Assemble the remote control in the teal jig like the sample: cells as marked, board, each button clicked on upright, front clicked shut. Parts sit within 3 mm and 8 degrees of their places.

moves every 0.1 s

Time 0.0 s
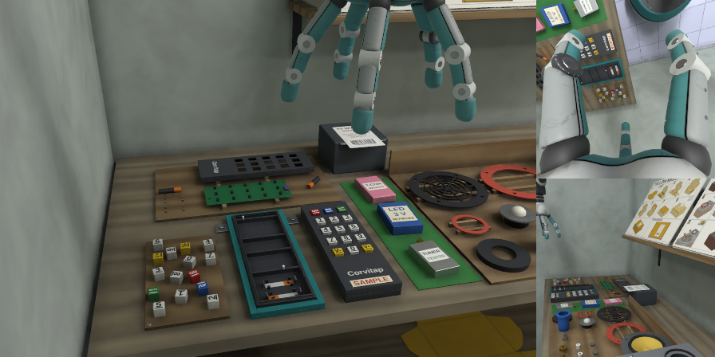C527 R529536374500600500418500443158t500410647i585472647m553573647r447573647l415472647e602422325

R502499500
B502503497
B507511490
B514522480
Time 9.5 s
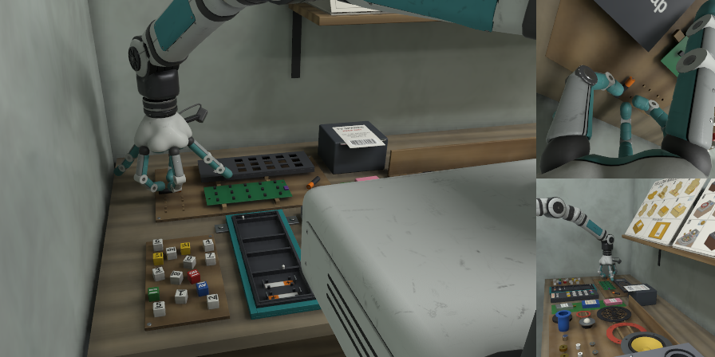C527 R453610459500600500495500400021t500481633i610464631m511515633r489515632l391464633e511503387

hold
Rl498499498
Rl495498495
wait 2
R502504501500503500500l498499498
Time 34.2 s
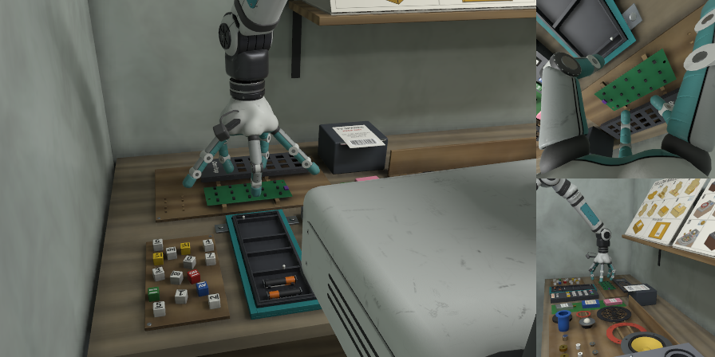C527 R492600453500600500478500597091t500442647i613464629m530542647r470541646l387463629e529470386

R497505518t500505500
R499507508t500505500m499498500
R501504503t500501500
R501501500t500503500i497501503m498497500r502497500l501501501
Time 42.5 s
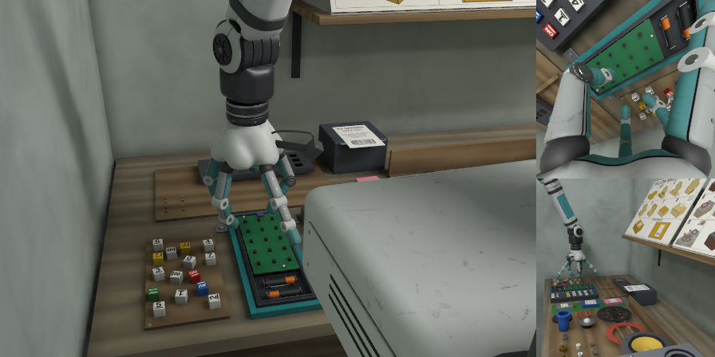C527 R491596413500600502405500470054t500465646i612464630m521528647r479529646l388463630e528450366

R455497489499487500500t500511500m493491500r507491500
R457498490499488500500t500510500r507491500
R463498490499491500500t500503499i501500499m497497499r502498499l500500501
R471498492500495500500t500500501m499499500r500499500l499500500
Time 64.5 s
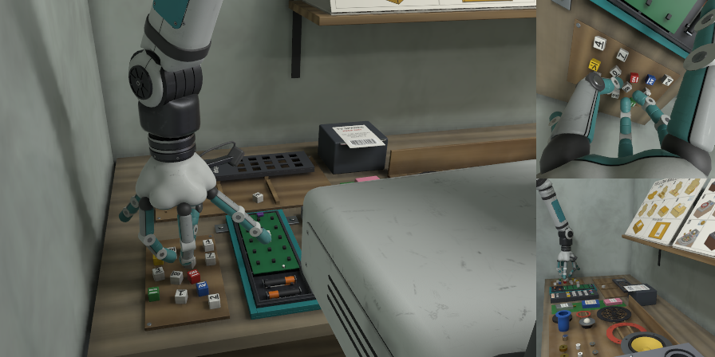C527 R469602395501600499478500403023t500480647i613463629m511516647r488516647l388463629e514455360

R493509494500493501500
R499506498500498501500
hold
hold
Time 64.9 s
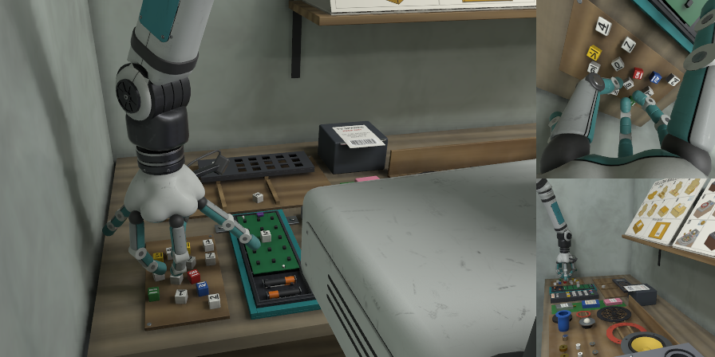C527 R467605394500600500484500401023t500480647i613463629m511516647r488516647l388463629e512457360

hold
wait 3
R503505498
R505511496
R504512497
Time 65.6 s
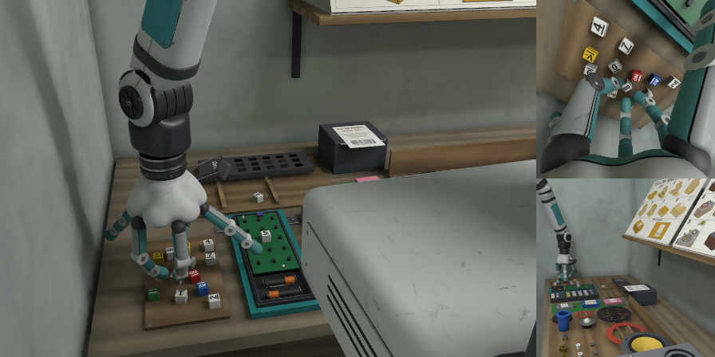C527 R467607393500600500484500401023t500480647i613463629m511516647r488516647l388463629e511458360

R502510498
R501506499
hold
hold
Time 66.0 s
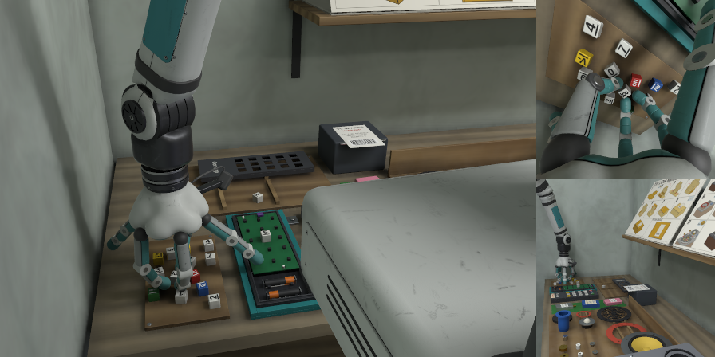C527 R468611393500600500484500401023t500480647i613463629m511516647r488516647l388463629e510460361

hold
Rt500504500m498497500r502497500
Rt500506500m497496500r503496500
Rt500506500m497495500r503496500
Rt500506500m497495500r504495500
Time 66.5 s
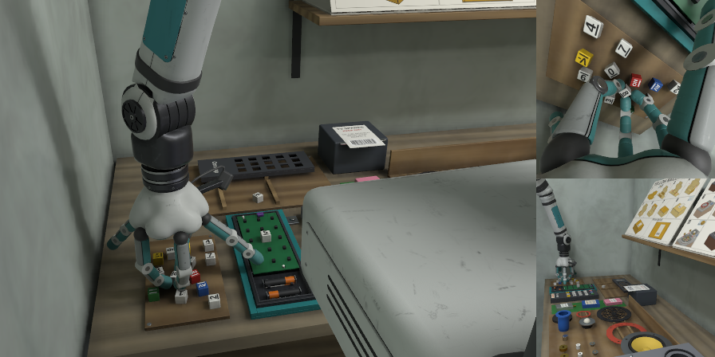C527 R468611393500600500484500401016t500485647i613463629m509513647r490513647l388463630e510460361

Rt500503499m499498499r502498499
Rt500504497i497501503m498497497r502497497l502501502
R501495499i494502505l504501503
R501487500i494502505r501497498l504502504
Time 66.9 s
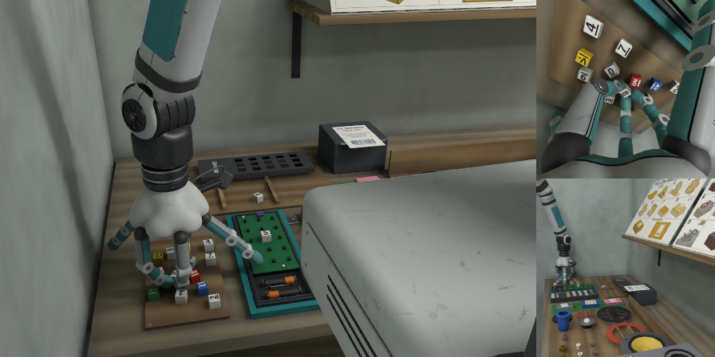C527 R468610392500600500484500401014t500485647i610464631m509513647r491513647l390464631e510460361

R504482501500509500500i495501504m499498499l504502504
R509481503500526500500i496501503r501498499l504502504
R513484504500537500500l501500501
R514489505500541500500
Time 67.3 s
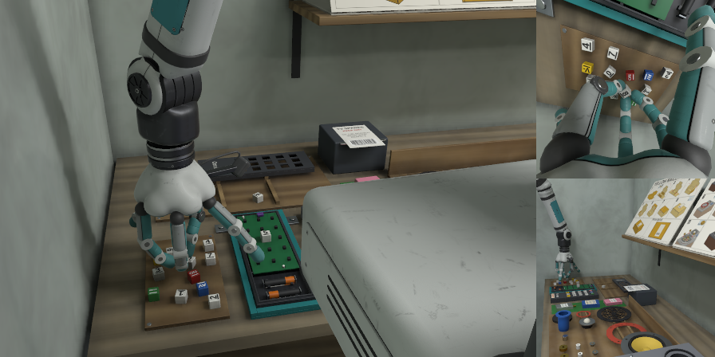C527 R470603394500600500459500409015t500485647i605466635m509513647r491513647l393466635e515454359

R514494506500543500500
R513496505500543500500
R512497504500542499500
R512497505500542499500
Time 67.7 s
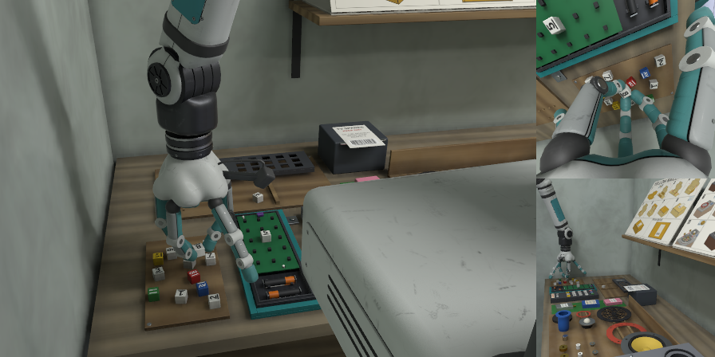C527 R476601396500600500412500453015t500485647i604466636m509513647r491513647l393465634e518452360

R512498504500542500500
R512498504500542500500
R512498504500542500500
R511499504500543500500
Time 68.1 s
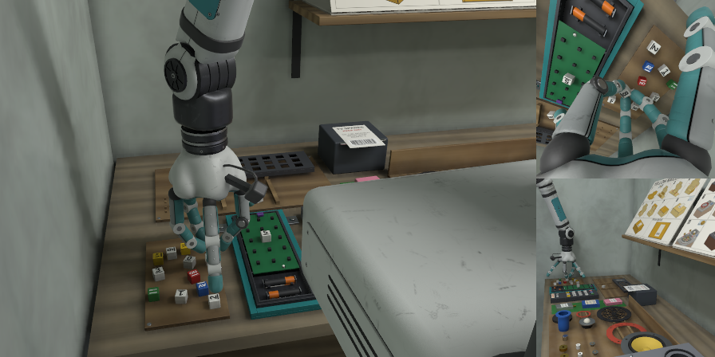C527 R481600399500600500403500524015t500485647i604466636m509513647r491513647l393465634e521451362

R511499504501543500500
R511499504501542500500
R511499503500542500500
R511499503500542500500
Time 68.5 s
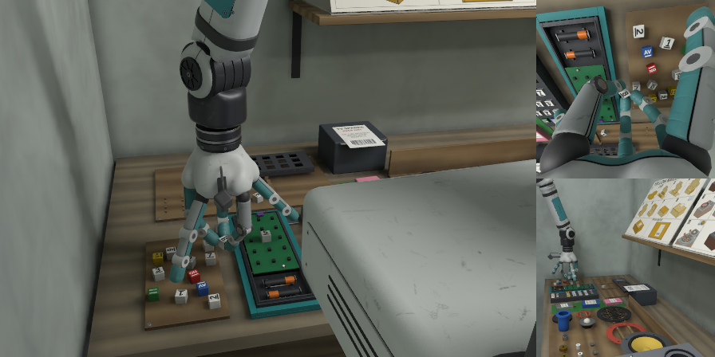C527 R485600401500600500431500573015t500485647i604466636m509513647r491513647l393465634e523450363

R511499504500542500500
R511499504500543500500
R511499504500543500500
R511499504500542500500
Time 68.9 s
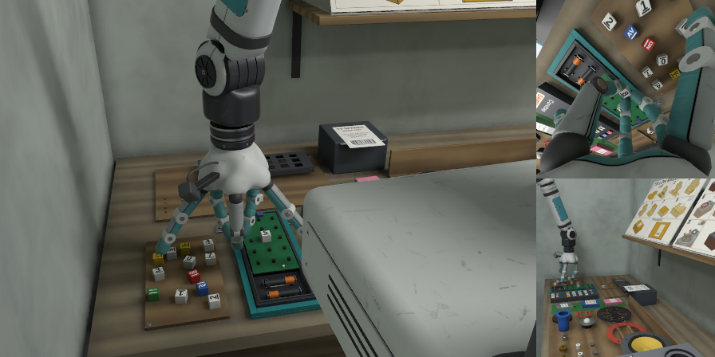C527 R490600403500600500499500600015t500485647i604466636m509513647r491513647l393465634e525450364

R512499504501542500500
R513500504501542500500
R513500505500543500500
R513500506500543500500
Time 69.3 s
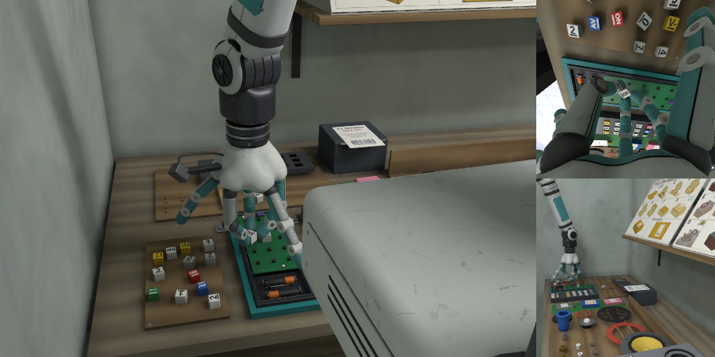C527 R495600405500600500560500580015t500485647i604466636m509513647r491513647l393465634e528450366

R515501506500542500500
R517503506500542500500
R515506505501535500500
R510510503501522500500
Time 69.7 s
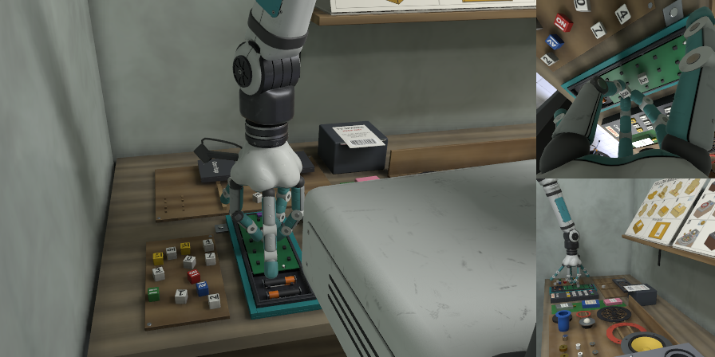C527 R501602408500600500595500531015t500485647i604466636m509513647r491513647l393465634e530450369

R505509500500511500500
R502504500500504500500
R501500500500501500500
hold
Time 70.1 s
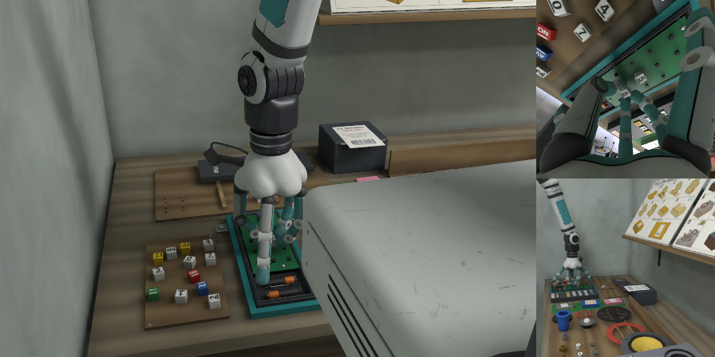C527 R502605409500600500598500521015t500485647i604466636m509513647r491513647l393465634e530452370

hold
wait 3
R501501500500499502500
R500503501500499503500
R501503500
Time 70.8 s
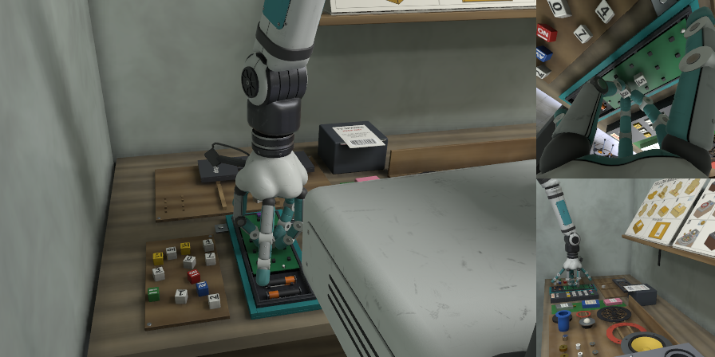C527 R502606409498600500597502522015t500485647i604466636m509513647r491513647l393465634e530452371

R501502499
R501502499
R501502499
R501501499500500501500
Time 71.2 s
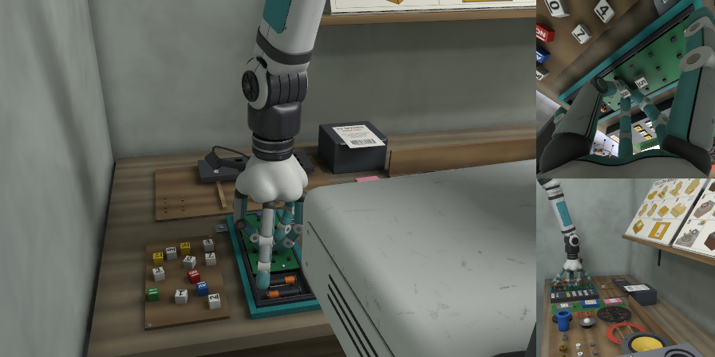C527 R502607409498600500597502522015t500485647i604466636m509513647r491513647l393465634e530453372

hold
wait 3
Rt500502499m499499499r501499499
Rt500501500m500499500r500499500
Rt500499500m501500500r500501500
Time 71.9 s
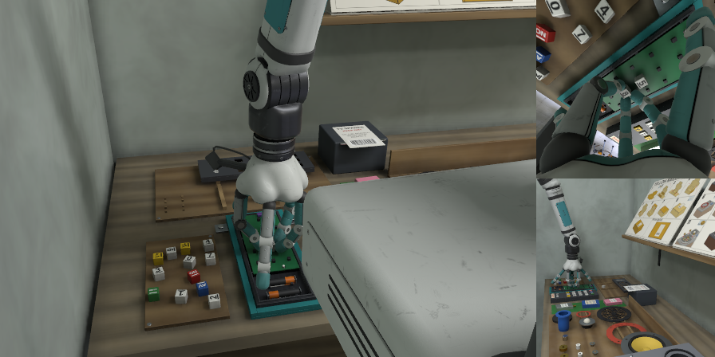C527 R502607409497600500597503522015t500485647i604466636m509513647r491513647l393465634e530453372

Rm501501500r499501500
Rt500499500
Rt500499500m501502500r499501500
Rt500498500r499501500
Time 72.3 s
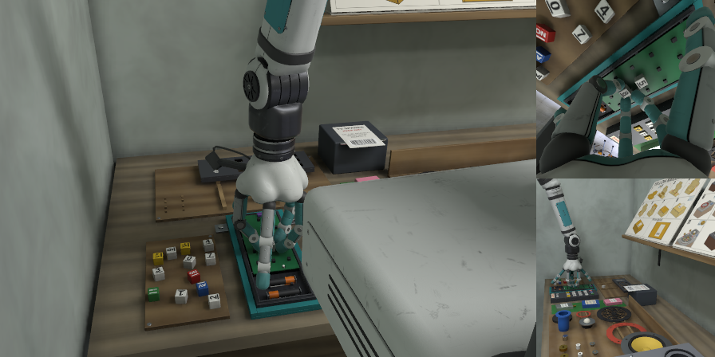C527 R502607409497600500597503522018t500484647i604466636m510514647r490514647l393465634e530453372

Ri502499498l499500499
Ri505498496m500500499l497499497
Ri507498495l496499496
R501498499i506499495l496499497
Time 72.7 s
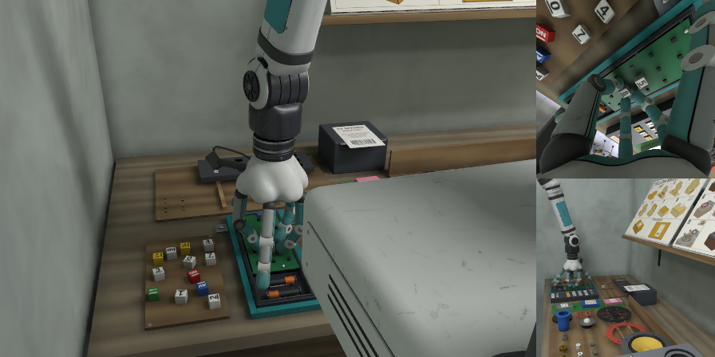C527 R502607409497600500597503522020t500482647i609464632m510515646r489515647l393465634e530453372

R501497499i503499497m500500501
R501494500i502499498m500500501l496499496
R501490500t500500499l497499497
R501490499
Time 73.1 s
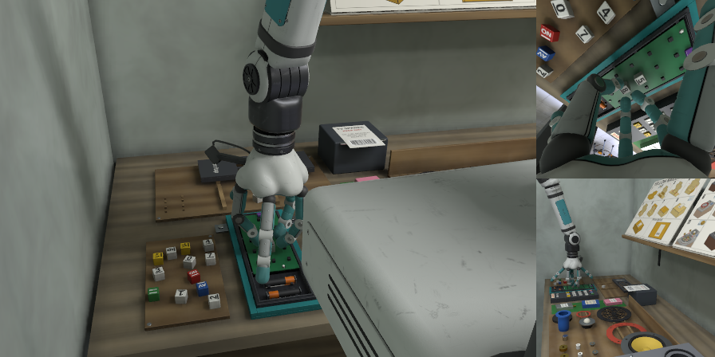C527 R502604409497600500597503522020t500482647i613463629m510515647r489515647l389464630e531452371

Rl498499498
hold
hold
hold
hold
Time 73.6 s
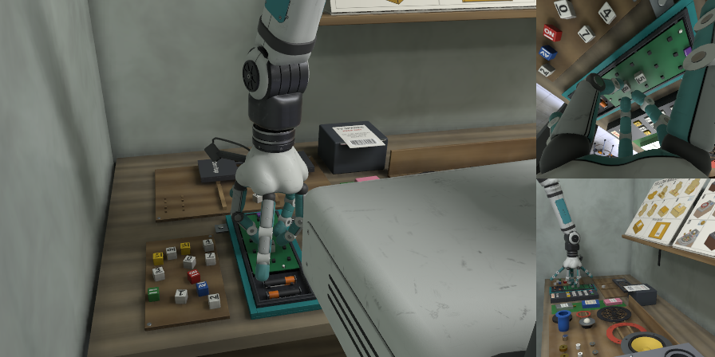C527 R502604409497600500597503522020t500482646i613463629m510515647r489515647l387463629e531451370

R508498500501500494500
R514498502502500488500
R510500502502500491500
R504503501
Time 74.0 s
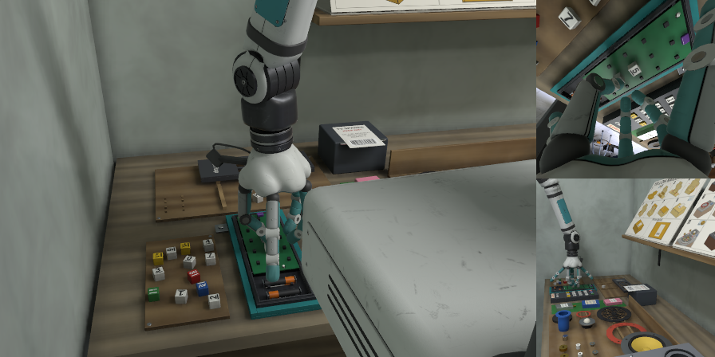C527 R506604410509600502597491522020t500482646i613463629m510515647r489515647l387463629e529452370

R501502500501498500500
R501501500501496500500t500499501
R501504500
R501506500
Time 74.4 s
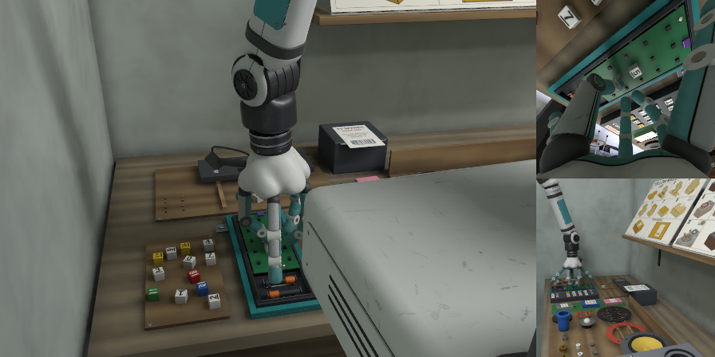C527 R505605410509600503596491525019t500484645i613463629m510515647r489515647l387463629e529452370

R501506499t500498502
Rt500496503
hold
Rt500494504
R503504500t500492504m501501500r499501500
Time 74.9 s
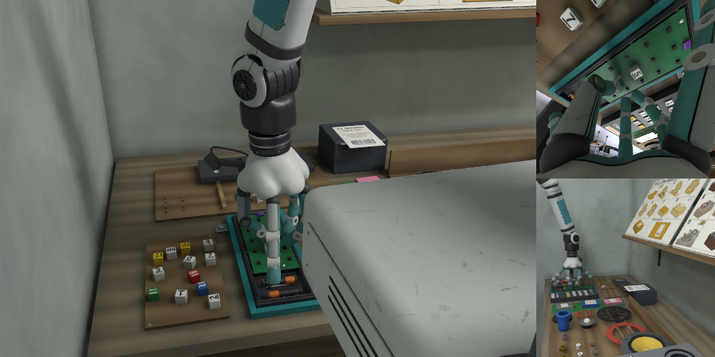C527 R505605410508600503596492526018t500485645i613463629m510515647r489515647l387463629e528452370

R503499500t500491504
R503494500t500490504
R501491504500499500500t500491503
R499489509500497500500t500497501
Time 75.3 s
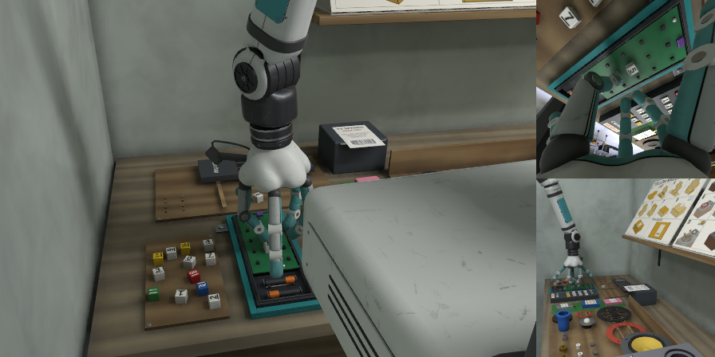C527 R505602411508600503596491527026t500475649i613463629m511516647r488516647l387463629e530451369

R496492520500493501500t500503499
R494495532499488502500t500505498
R493497543499481503500
R491498549499475503500
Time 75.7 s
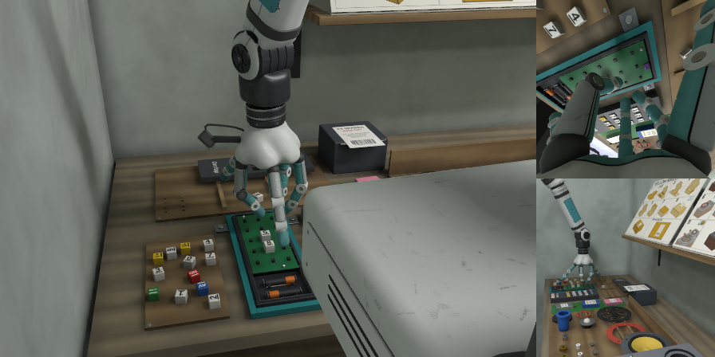C527 R502601427505600503587495548024t500480647i613463629m511516647r488516647l387463629e531454374

R491499551498473503500
R491500549498475503500
R493502542499480502500
R494505533499486502500
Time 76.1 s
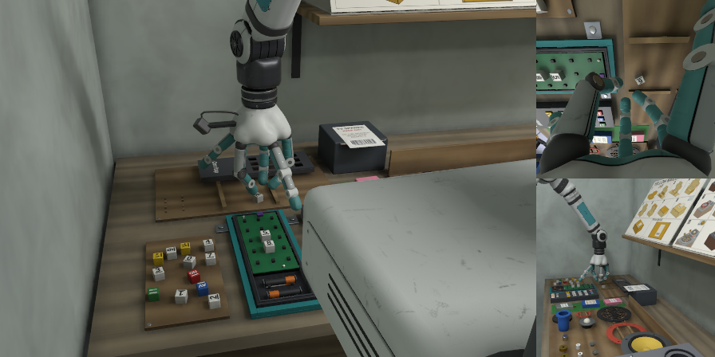C527 R497602448501600500566499575023t500480647i613463629m511516647r488516647l387463629e531465383

R497507519500492501500
R500509508
R500506502
hold
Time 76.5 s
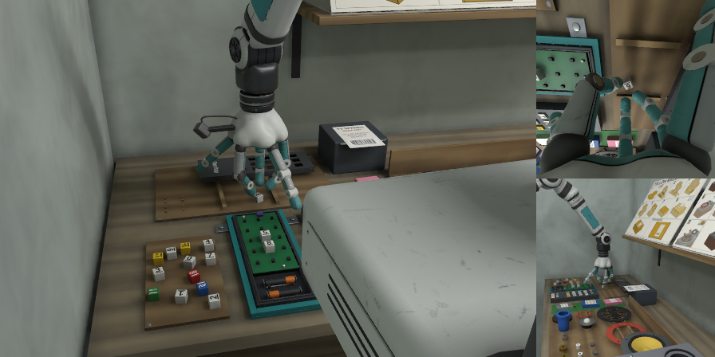C527 R496605451501600500562500578023t500480647i613463629m511516647r488516647l387463629e530470387

hold
hold
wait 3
R501504502500501501500
R501510504500502501500
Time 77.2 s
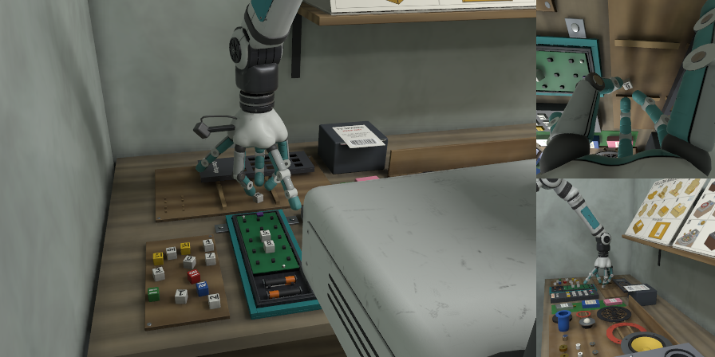C527 R496605452500600500563499578023t500480647i613463629m511516647r488516647l387463629e530471387

R501512502
R501510500
R501505499
R501501499
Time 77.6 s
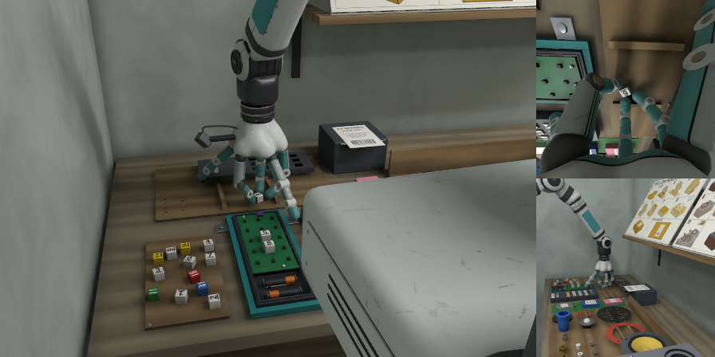C527 R496610453500600500564500577023t500480647i613463629m511516647r488516647l387463629e530475389

hold
hold
Rt500505500m498496500r503497500
Rt500506500m497495500r503495500
Rt500506500m497495500r504495500
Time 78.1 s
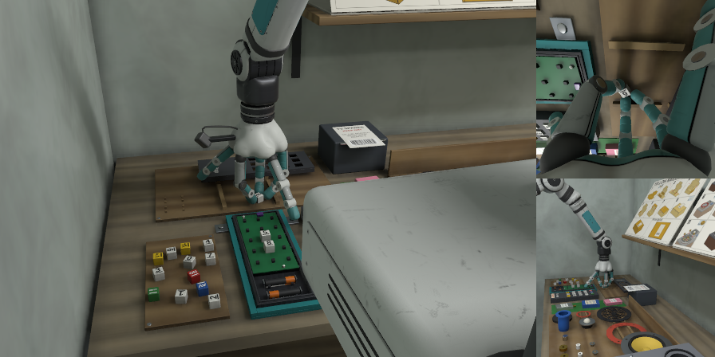C527 R496610453500600500564500577016t500484647i613463629m510513647r490513647l387463629e530475389

Rt500506499m496495499r504495499
Rt500503499m498498499r501498499
Rt500504497i497501502m497496497r502497497l503501502
R501495499i495502505r502497498l505502505
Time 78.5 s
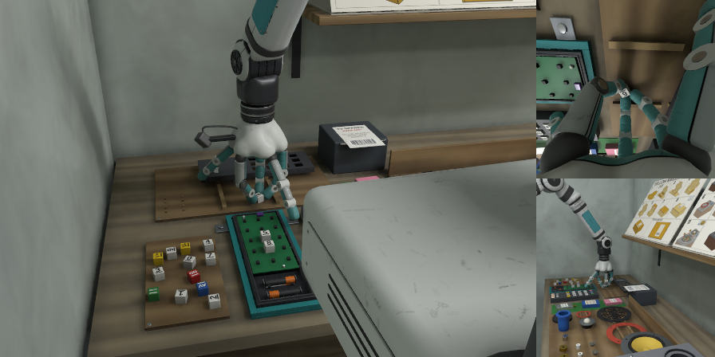C527 R496610453500600500564500577014t500485647i611464631m508512647r491512647l389464630e530474389

R501487499i495502505l505502504
R503480492500494500500i495502504m499497498r501498499l505502504
R506477480500484500500i498501501l504501503
R509481469500474500500i499500500l503501502
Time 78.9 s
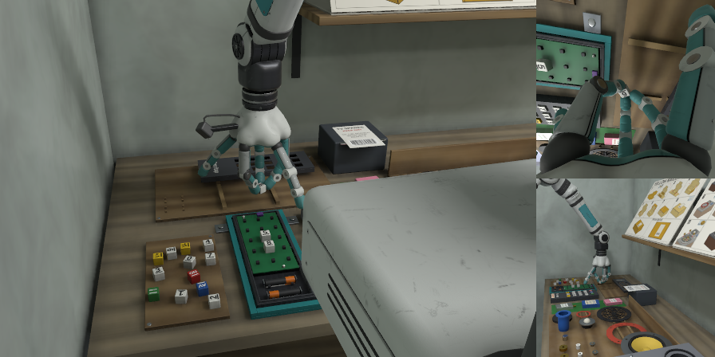C527 R497602447500600501550500587013t500485647i606466635m508512647r492512647l394466635e531467385

R511489461500465500500i498501501m499496499
R512495457499459500500
R512498457499458500500
R512501459500462500500
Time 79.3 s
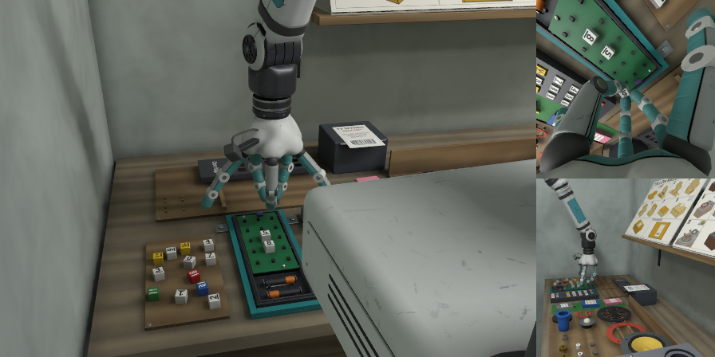C527 R503600429499600500491500600013t500485647i604466636m509512648r492512647l396466636e533456377

R511504461500468500500
R509506470499477500500
R506509483499488500500
R503509493500496500500
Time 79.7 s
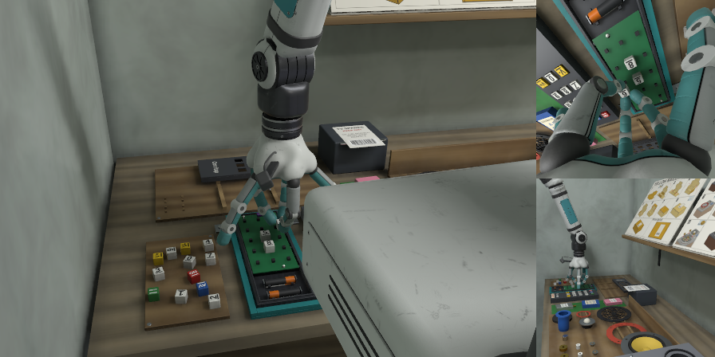C527 R506604418499600500463500593013t500485647i604466636m509512648r492512647l396466636e533453374

hold
hold
hold
Ri499500501m500495498r500498499l500500501
hold
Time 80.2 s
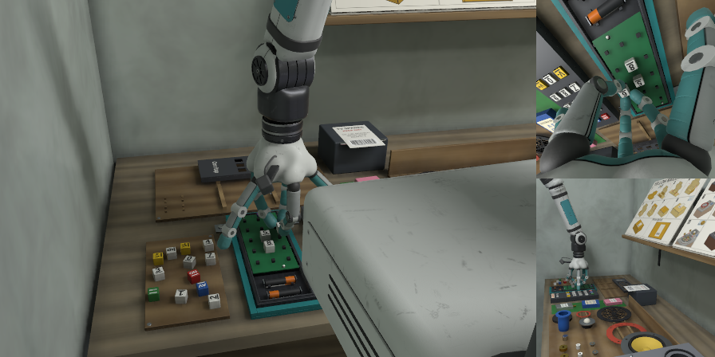C527 R506604418499600500463500593013t500485647i604466636m509512648r492512647l396466636e533453374

hold
Rm498498499r502497499l499500499
Rm497500499r502496498l498499498
hold
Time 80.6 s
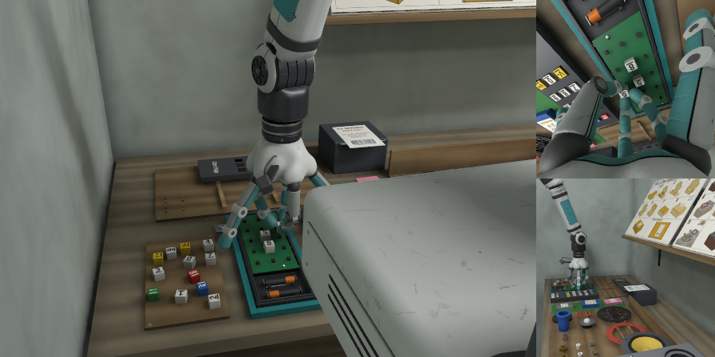C527 R506604418499600500463500593013t500486646i603466637m509509647r490512647l396466637e533453374

Rt500503499r503497498l501500500
hold
hold
R500500504
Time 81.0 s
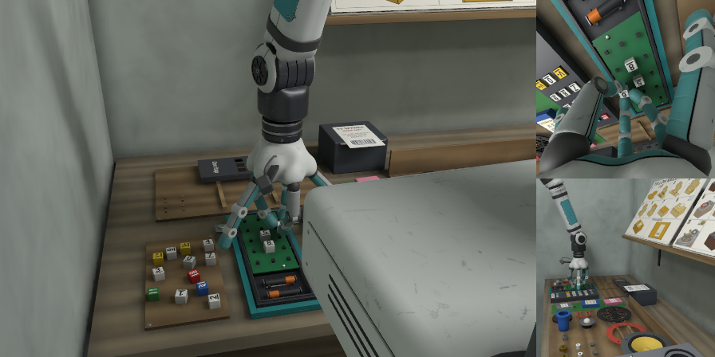C527 R506604418499600500463500593012t500486647i603466637m509510647r490512647l396466636e533453374

R497500512m498501499l500500501
R494499523
R491498534
R489499544m497500500l498499498
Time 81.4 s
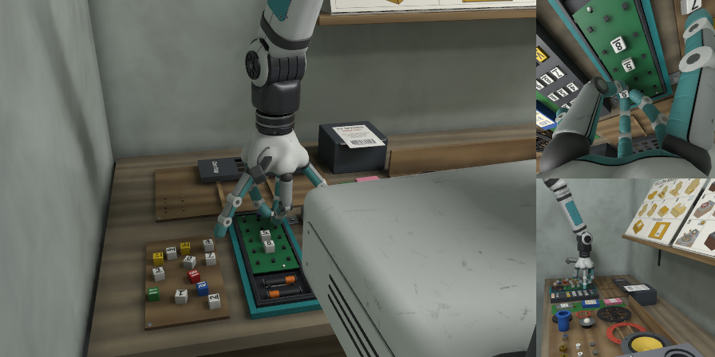C527 R503604428499600500463500593013t500486647i603466637m509511646r490512647l395466637e532458378

R487500552
R487503551
R489507543
R493510528
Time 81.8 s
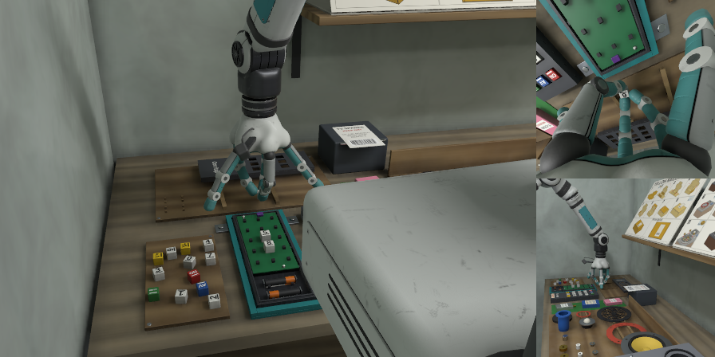C527 R496606449500600499463501593013t500486647i603466637m508511647r490512647l396466637e530470387

R498512512
R500509502
R501504499
R501500499r505497498l496499497
